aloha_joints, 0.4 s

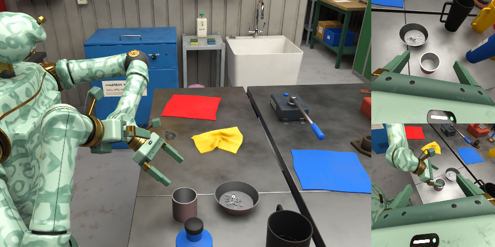R joints 53 44 -11 141 -127 105 -40, 384 -138 1212, 43 71 -56, 90 -31 30, 110. L joints 105 13 -112 117 59 -85 -53, 494 -32 1032, 74 -25 -63, -32 -95 -1, 110. Torso joints 354. Camera 530 -854 1634, 1 88 -47, 100 -2 -2
[1.824, 0.235, -1.953, 2.035, 1.022, -1.484, -0.919, 1.00, 0.925, 0.776, -0.192, 2.455, -2.210, 1.840, -0.699, 1.00, 0.354]

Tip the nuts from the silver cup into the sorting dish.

done
